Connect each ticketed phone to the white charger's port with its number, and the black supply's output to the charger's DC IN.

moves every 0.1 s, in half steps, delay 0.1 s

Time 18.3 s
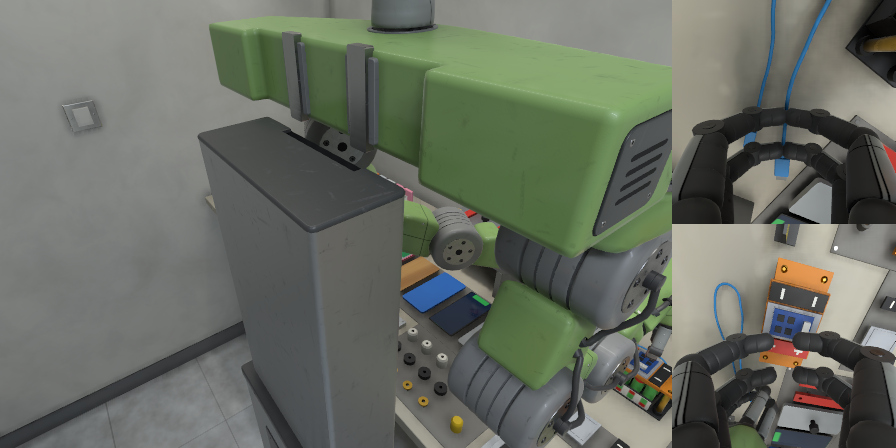C532 R638660387500600500435500424015t518484630i518515630m482515630r482485630e575611344 L626678421501600500459500409000t518507631i518495632m482493631r482506631e549613415

R492496531 L434420503500464502500
R488494559 L411438505500452502500
R484490589 L394464507498446502500i500513491
R483488615 L384484507500446502500
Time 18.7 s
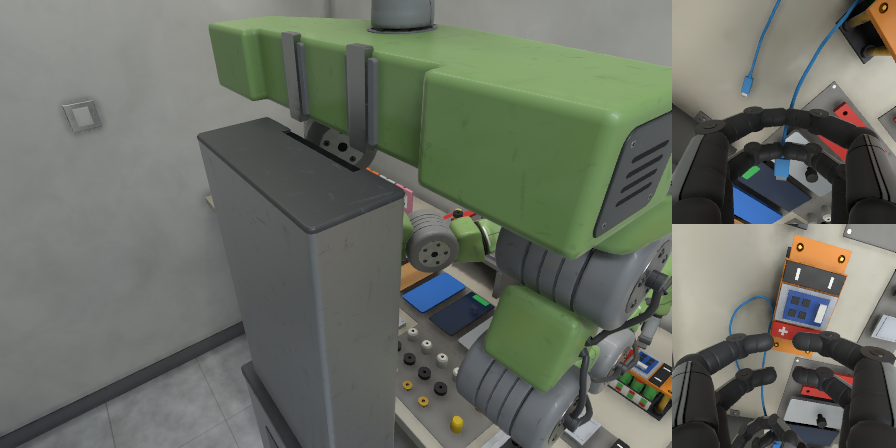C532 R637659395500600500435500424015t518484630i518515630m482515630r482485630e577611347 L612663422502600500484500401000t518506631i518496631m482493631r482506631e538613414

R481496623 L382498507499454504500
R483512615 L386502508499466504500
R486540591 L403502505500476502500
R489568567 L428500502500484502500
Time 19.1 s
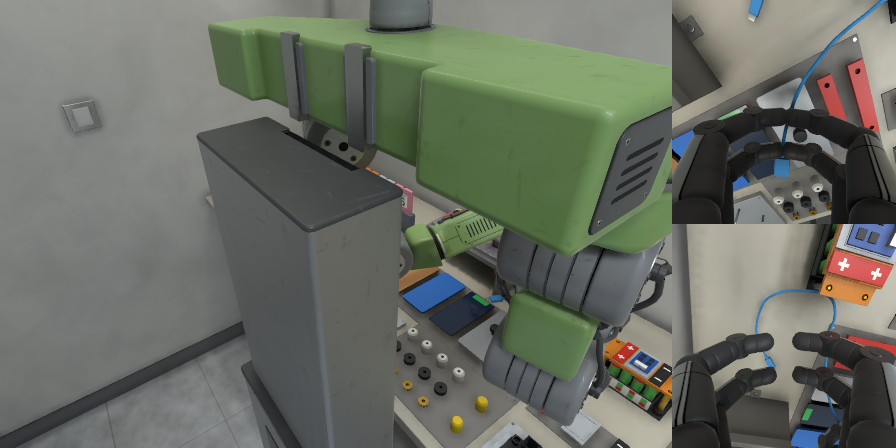C532 R634660419500600499435499424015t518484630i518515630m482515630r482485630e582608360 L590662424501600500513499401000t518506631i518496631m482493631r482506631e517618413

R492578541 L457500500500490502500
R496564522 L482500498
R498542508
R500520502 L498500498502500502500
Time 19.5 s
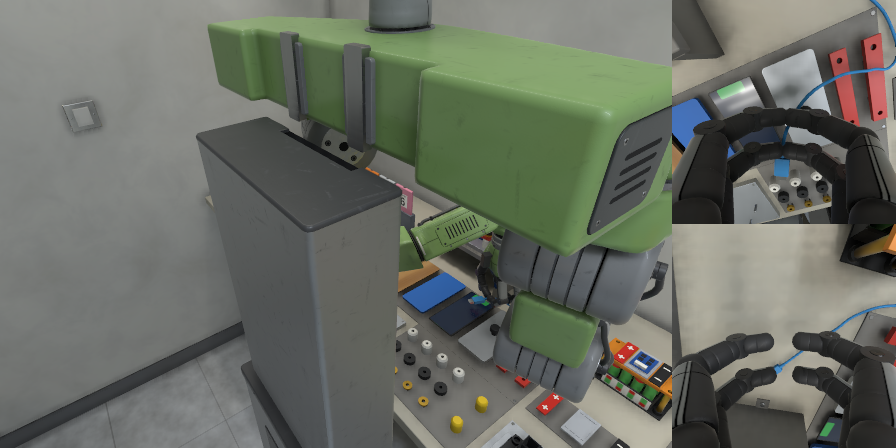C532 R632674427500600499435499424015t518484630i518515630m482515630r482485630e584612367 L582662424501600499519499402000t518506631i518496631m482493631r482506631e507619412

hold
hold
hold
hold
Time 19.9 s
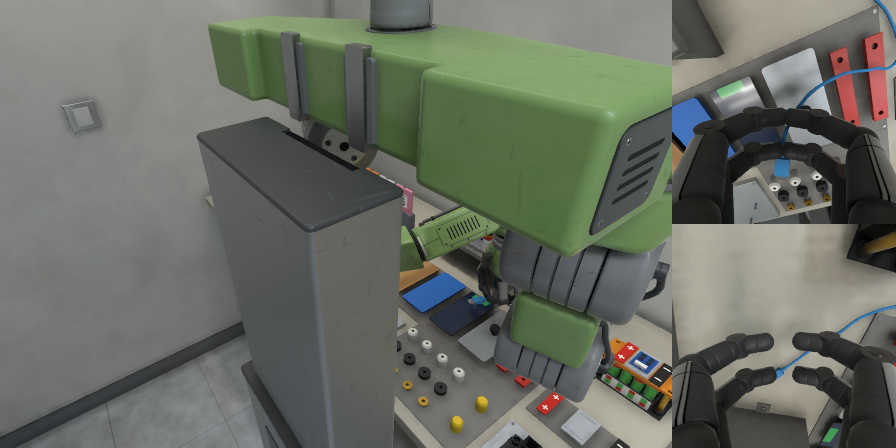C532 R632675427500600500435500424015t518484630i518515630m482515630r482485630e584613367 L582663424500600500519500402000t518506631i518496631m482493631r482506631e508618412

hold
R501498496 L500500498
hold
hold
hold
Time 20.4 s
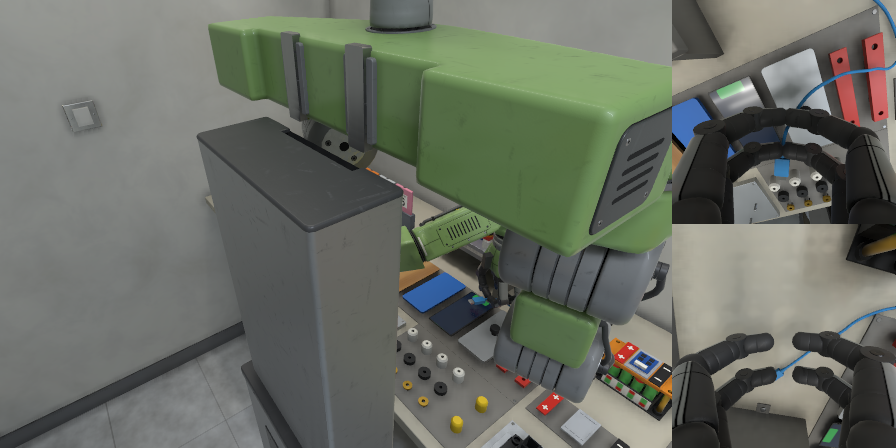C532 R633675427500600500435500424015t518484630i518515630m482515630r482485630e584613367 L582663424500600500519500402000t518506631i518496631m482493631r482506631e508618412

R493498503496512499500
R488496508492528498500
R479492514488550498500
R474488519485568495500
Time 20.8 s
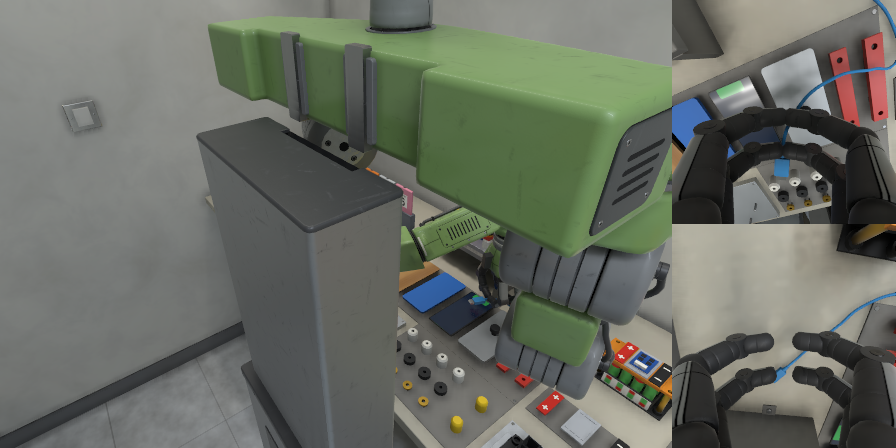C532 R631675428501600497425498434015t518484630i518515630m482515630r482485630e584612368 L582663424500600500519500402000t518506631i518496631m482493631r482506631e508618412

R469488520482576490500
R469488520482574490500
R474492515487560491500
R484494509491542494500
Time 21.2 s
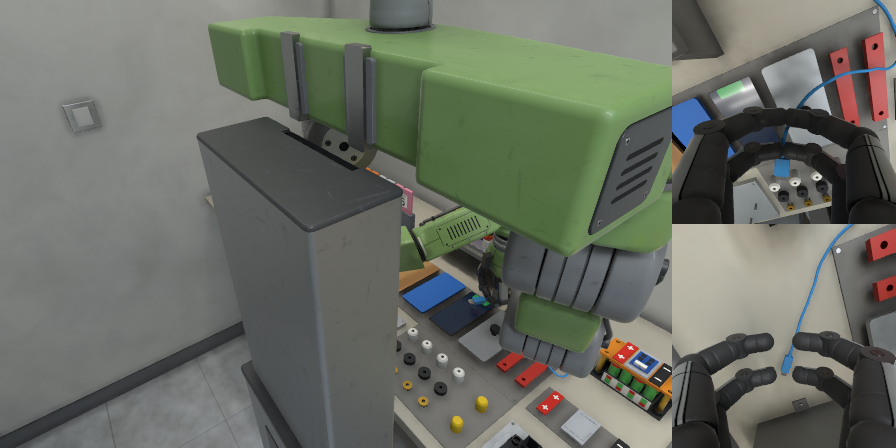C532 R626673432501599484402498479015t518484630i518515630m482515630r482485630e583609376 L582663424500600500519500402000t518506631i518496631m482493631r482506631e508618412

R491496502495520497500
R496496499498506498500
hold
hold
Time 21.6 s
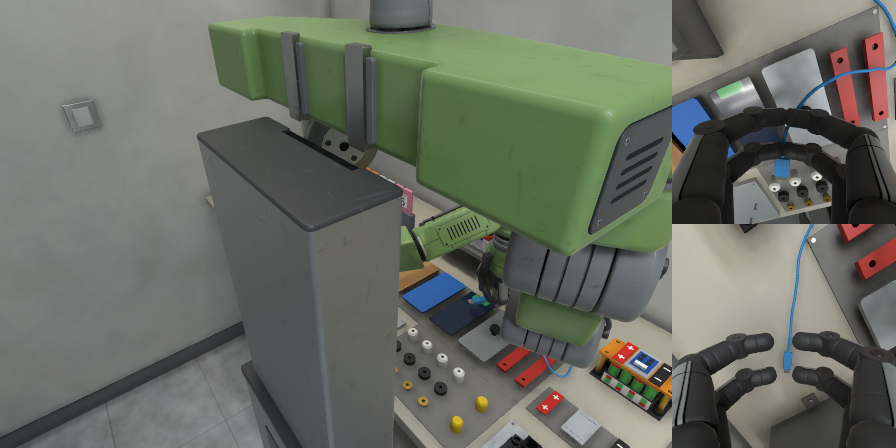C532 R624672433502598480400500493015t518484630i518515630m482515630r482485630e583608379 L582663424500600500519500402000t518506631i518496631m482493631r482506631e508618412

R497510495508504502500
R495524493514508501500
R492540488522514500500
R492548488526516501500
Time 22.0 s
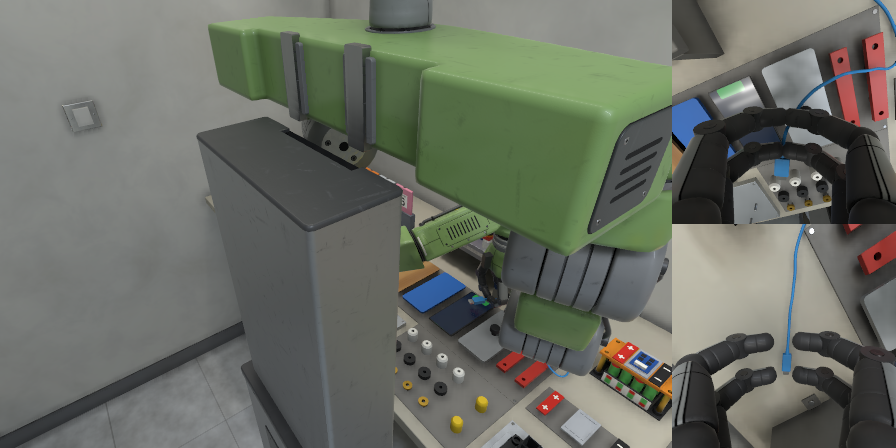C532 R624676432501599487400500496015t518484630i518515630m482515630r482485630e582611376 L582663424500600500519500402000t518506631i518496631m482493631r482506631e508618412

R492550488522512500500
R493542493514508501500
R496530497
R498522500
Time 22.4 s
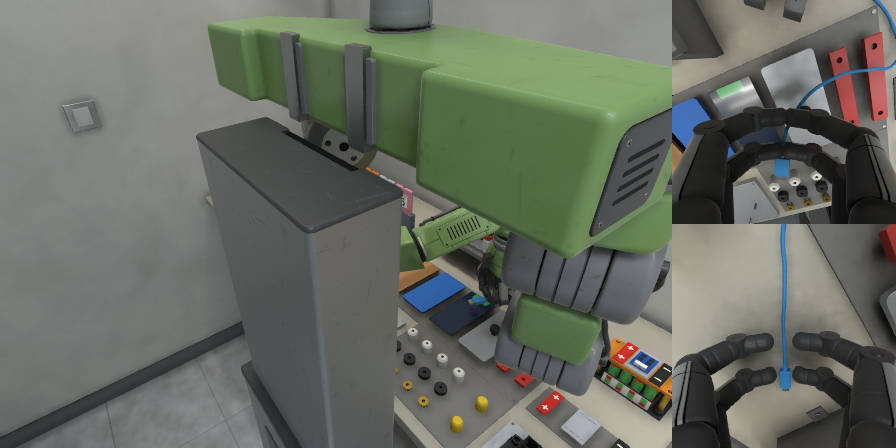C532 R622685431500600500400500505015t518484630i518515630m482515630r482485630e579619367 L582663424500600500519500402000t518506631i518496631m482493631r482506631e508618412

hold
hold
hold
R498498498
